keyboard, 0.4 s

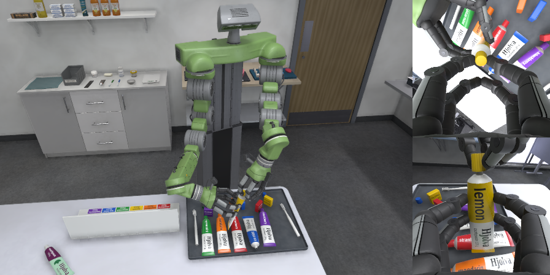R 108 852 811, 94 32 -11, -7 -13 -99, 31, tips 18 -24 146, 18 23 146, -18 26 146, -18 -26 146. L 149 790 802, -33 94 -11, 75 33 57, 12, tips 19 13 146, 18 -15 146, -18 -6 144, -18 6 144. Base. Camera 1005, -1 55 84, 100 1 0

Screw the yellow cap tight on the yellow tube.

R> i1 q4 x15 L> a16 r6 s1 k16 e47 l6 x12
